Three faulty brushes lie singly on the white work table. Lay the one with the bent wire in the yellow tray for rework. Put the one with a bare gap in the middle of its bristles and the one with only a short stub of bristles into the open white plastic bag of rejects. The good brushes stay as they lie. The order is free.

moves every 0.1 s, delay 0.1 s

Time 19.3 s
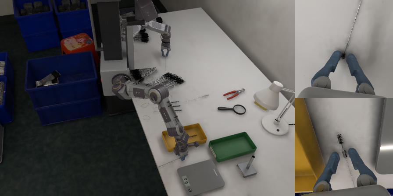C545 R544834468508600504543500409028e509739502 L533834711499600491400499503022e485750698

L500499500
hold
hold
hold
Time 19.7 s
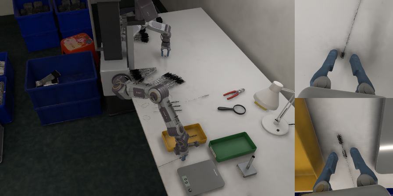C545 R544834468508600504543500409028e509739502 L533834711499600491400499503028e485750698

hold
R500503498500498500500 L502503500500502499500
R500506497500497500500 L503506500500504499500
R500507498 L503508500
R501506499 L502507500
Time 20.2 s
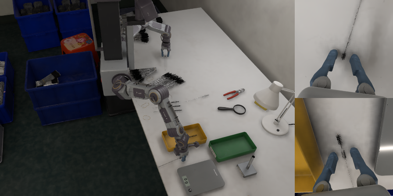C545 R544835467508600504545500411028e509741501 L533835710500600491400500506028e486751698

R501504500 L501504500
hold
R501504500500500500490 L500504500500500500490
R501504500500500500490 L500504500500500500490
R501504500500500500490 L500504500500500500490
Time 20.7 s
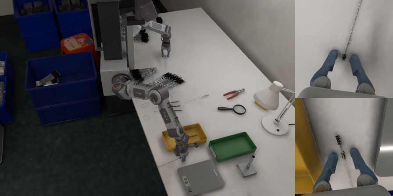C545 R544835467507600504545500411028e509741501 L533835710500600491400500506027e486751698

hold
R500504501501500499483 L500504500500500500486
hold
hold
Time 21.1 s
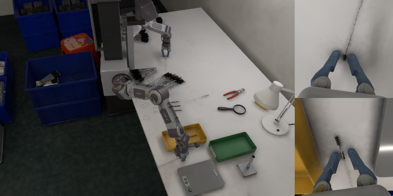C545 R545835467508600504545500411018e509741501 L534835710500600492400500506016e486751698

hold
L499503500500500500497
R499502501500500500497
hold
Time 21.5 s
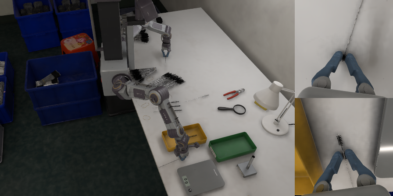C545 R545836467508600504545500411007e509741501 L534836710500600492400500506006e486751698

hold
hold
hold
hold
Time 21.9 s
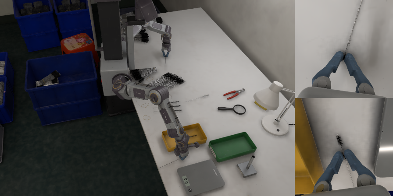C545 R545835467508600504545500411003e509741501 L534835710500600492400500506004e486751698

hold
R498503500500500500512 L499503500500500500512
L499502500
hold
R499502501
hold
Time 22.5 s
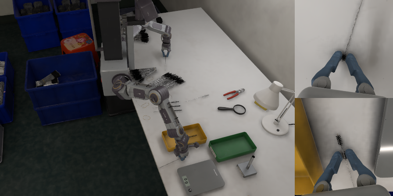C545 R545836466508600504545500411015e509741501 L534835710500600492400501507016e486751698

hold
hold
R499502501
L497502501
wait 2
R499502501500500500491 L498502501500500500491
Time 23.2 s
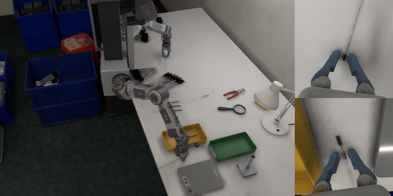C545 R545835467508600504545500411018e509741501 L534835710500600492400501507017e486751698

hold
hold
hold
R500501500500500500497
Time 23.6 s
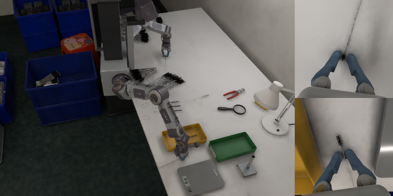C545 R545836467508600504545500411007e509741501 L533836711500600492400500506007e486751698

L500501500
hold
hold
hold
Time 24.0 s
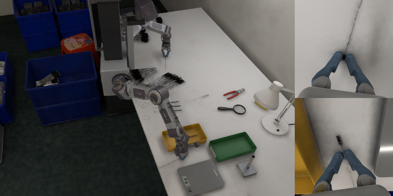C545 R545835467508600504545500411003e509741501 L534836711500600492400500507007e486751698

hold
R500500500
hold
hold
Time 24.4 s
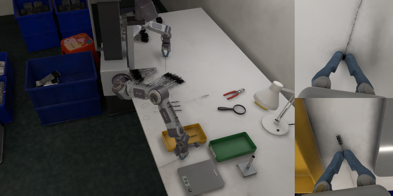C545 R545835467508600504545500411000e509740501 L534836711500600492400500507007e486751698

R499502500500500500508
hold
hold
R499503500500500500515
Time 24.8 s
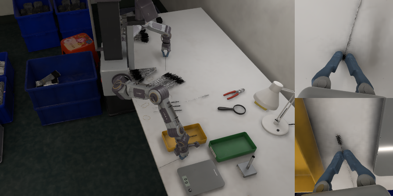C545 R545835467508600504545500411004e509740501 L534836711500600492400501507007e486751698

hold
hold
hold
R500499500500500500493
hold
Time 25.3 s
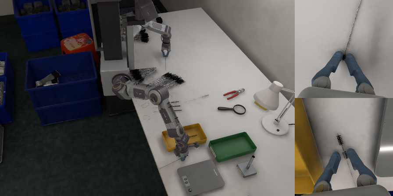C545 R545835467508600504545500411015e509741501 L534836711500600492400501507007e486751698

R500500500
hold
hold
hold
R500503500
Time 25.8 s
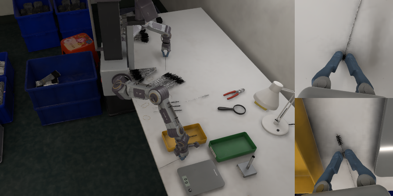C545 R545835467508600504545500411006e509741501 L534836711500600492400501507007e486751698

R500506500
R500506500
hold
hold
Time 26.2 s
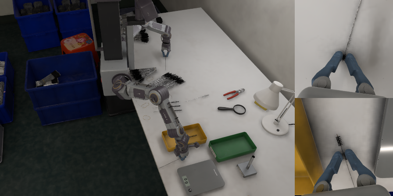C545 R545836467508600504545500411007e509741501 L534836711500600492400501507007e486751698

hold
R499488500 L500484499
R499472500500499500500 L499466497498500499500
R500458502500493497500 L499450489494499496500
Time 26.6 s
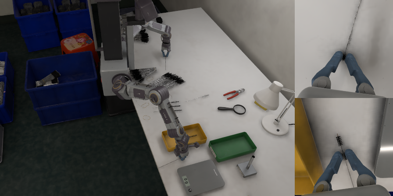C545 R545834467508600504545500411007e508738501 L534833710500600492400501507006e484748698

R501457503501488494500 L497449481490499493500
R500470502501489495500 L497464482
L497482490495500497500
hold
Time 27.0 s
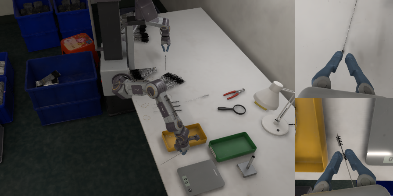C545 R545821468513599506555498417007e504730503 L532817705507598483400508505006e476743701

hold
hold
hold
hold
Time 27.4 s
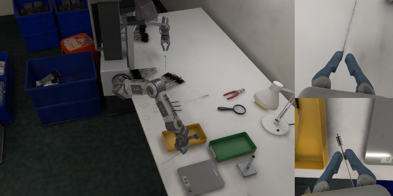C545 R545820468513599506556498417007e504730503 L532817705507598482400508505006e476743701

R500500500 L501511505502501502500
L502523510505501504500
L502534514507501506500
L502537514507500506500
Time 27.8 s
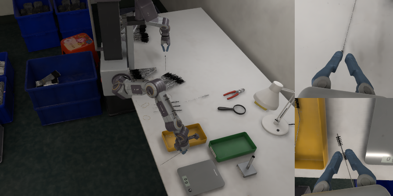C545 R545820468513599506556498417007e504730503 L533822707504599485400505506006e481745699

L501534511505500505500
L501527506
L500517503
hold
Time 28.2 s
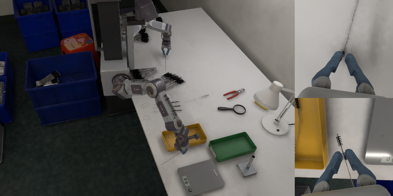C545 R545820468513599506556498417007e504730503 L534833710498600490400499507006e486750697

L500502500501500499500
L500500500
hold
hold
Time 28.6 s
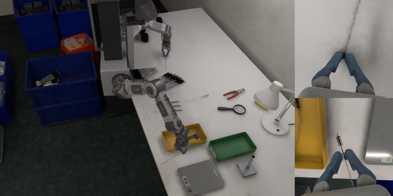C545 R545820468513599506556498417007e504730503 L533834711499600491400500507006e486750698

L500503500
L501505499
L501507499
L500506500
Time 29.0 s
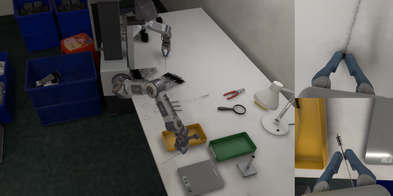C545 R545820468513599506556498417007e504730503 L534835710499600491400500507006e486751697

L500504500
hold
L499504500
hold
hold
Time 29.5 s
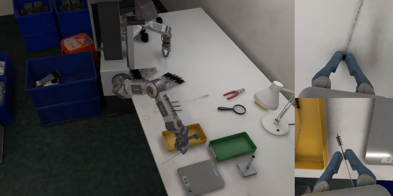C545 R545820468513599506556498417007e504730503 L534836710499600491400500507006e486751698

L499499500500500501505
L499496500
L499495500
hold
hold
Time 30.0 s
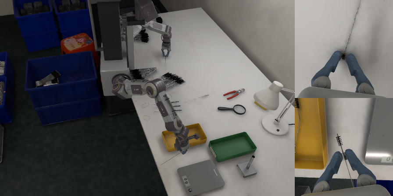C545 R545820468513599506556498417007e504730503 L534834711499600491400499507011e486750697

hold
L500500499500500500496
hold
hold
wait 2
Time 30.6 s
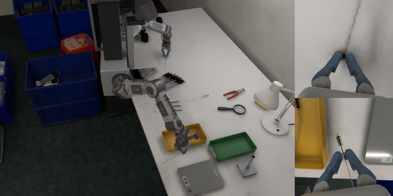C545 R545820468513599506556498417007e504730503 L534834710499600491400499507005e486750697

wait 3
L500502500
L500505500
L500506500
L500506500
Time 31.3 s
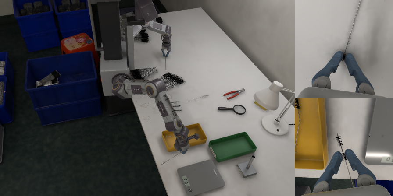C545 R545820468513599506556498417007e504730503 L534835710499600491400499507005e487751697

hold
L500505500
hold
hold
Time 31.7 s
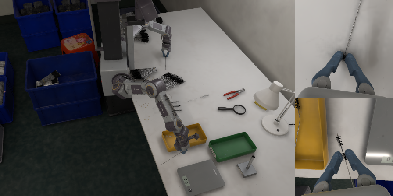C545 R545820468513599506556498417007e504730503 L534836711499600491400499507006e487751697

hold
L499497500
L499489500
L499476500
L500468500
L501475500
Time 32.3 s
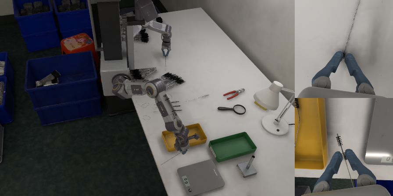C545 R545820468513599506556498417007e504730503 L533831711499600491400499507005e485747697

hold
L500497499
hold
hold
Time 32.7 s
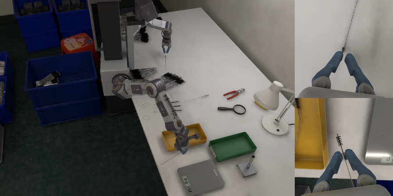C545 R545820468513599506556498417007e504730503 L534826710499600491400499507005e485745697

L500507500502500500507
L500515499504500499500
L500520498505500499500
L500519498505500499503
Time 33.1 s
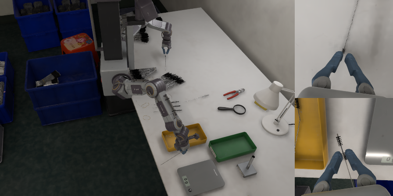C545 R545820468513599506556498417007e504730503 L534830710499600495400500507010e485747697

L500515499504500499500
L500511500
L500508500
L500507500
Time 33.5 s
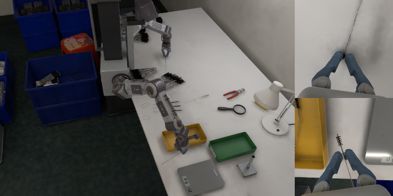C545 R545820468513599506556498417007e504730503 L534834710500600498400500507006e485749698

L500507500
L500506500
hold
L500504500500500500497
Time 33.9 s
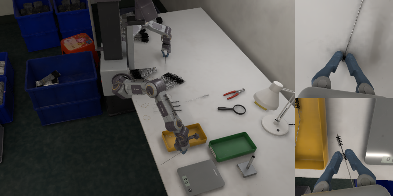C545 R545820468513599506556498417007e504730503 L534836710500600498400500507007e486749698

hold
hold
hold
hold
L499499499
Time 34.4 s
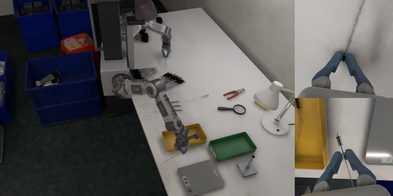C545 R545820468513599506556498417007e504730503 L534836710500600499400500507005e486749698

L499495499
L499488499
L500484499
L501486500500500500508
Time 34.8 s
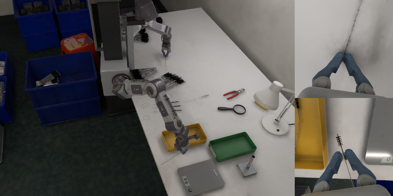C545 R545820467513599506556498417007e504730503 L534833710500600498400500507000e485747698

hold
L500498500
hold
hold
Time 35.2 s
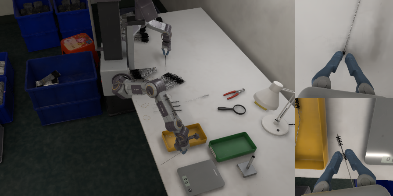C545 R545820468513599506556498417007e504730503 L534830710500600498400500507006e485746697

L500504500500500500506
L500507500
L500509500
L500508500500500500496
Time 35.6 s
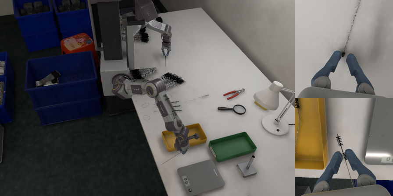C545 R545820468513599506556498417007e504730503 L534832710500600498400500507012e485747697

L500507500
L500505500
L500503500
L500502500
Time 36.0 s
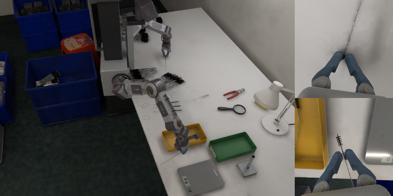C545 R545820468513599506556498417007e504730503 L534834710500600498400500507006e486748697

L500503500
L500505500
L500506500
L500505500
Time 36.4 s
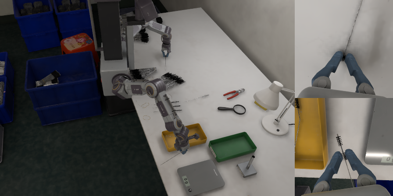C545 R545820468513599506556498417007e504730503 L534836710500600498400500507007e486749697

L500504500
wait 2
L500500500
L500496500
L500490500
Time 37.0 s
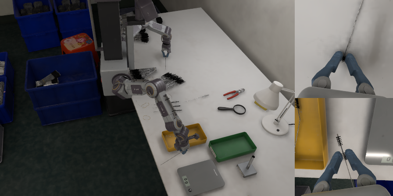C545 R545820468513599506556498417007e504730503 L534835710500600499400500507006e486749697

L500485500
L499488500
hold
hold
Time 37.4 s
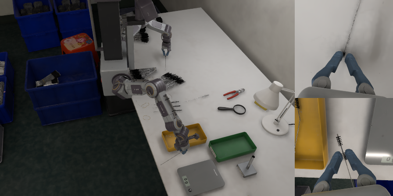C545 R545820468513599506556498417007e504730503 L534831710500600498400500507006e485747697

hold
hold
R499486505500499500500 L501502494500500500503
R498473511500497499500 L500505489500499500503
R496470520500492496500 L500507487500499500503
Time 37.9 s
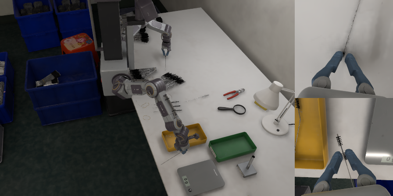C545 R545818469513599506556498417007e503727505 L534832709500600499400500507007e485747697

R494477529500486493500 L500508490
R493486537501482492500 L500508495
R492493540501480491500 L500508499
R492497541501480491500 L499505500500497500500
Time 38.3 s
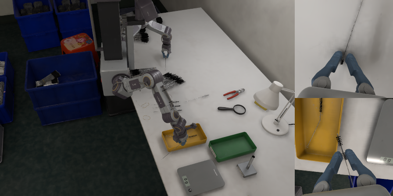C545 R543810479520598508569492428007e500718512 L534835706500600499400500506008e485748697

R491499542501479491500 L497503501500492500503
R491499542501480491500e496490520 L494501502500486500503
R491499542501480491500 L492501503500482500503
R491500542501480491500 L492500504500480500497
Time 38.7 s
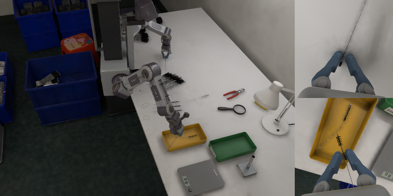C545 R540809494528595515583484447007e498714520 L533836706500600499400500494011e484749699

R491500542501479491500 L491500504500479500500
R491500541501479491500 L491500504500479500500
R492499541501480491500 L492500504500479500500
R491499541501480491500 L491500504500479500500
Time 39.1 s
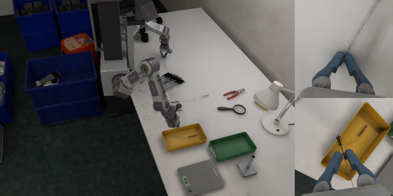C545 R537809509534591523592474469007e496711525 L529836707501600499405500469001e480750701

R491499542501480491500 L491500503500478500500
R491500542501480491500 L491500503500478500500
R491500541501480491500 L492500503500478500500
R492499537501482492500e501499510 L492501503500479500500
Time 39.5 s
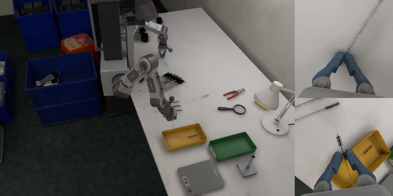C545 R534809524537587532593463492007e495710529 L526836709501600499417500444002e477751703

R493499531501485493500 L492500504500479500500
R495500520501490496500 L491501504500479500500
L491500504500479500500
L491500503500478500500
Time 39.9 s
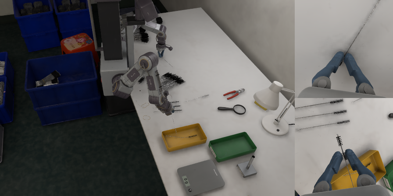C545 R532809534538584539590456508007e495710531 L523836710501600499434500424002e473752705

L491500503500478500500
R500500500500500500500 L491500504500479500500
L491501504500479500500
L491501503500479500500
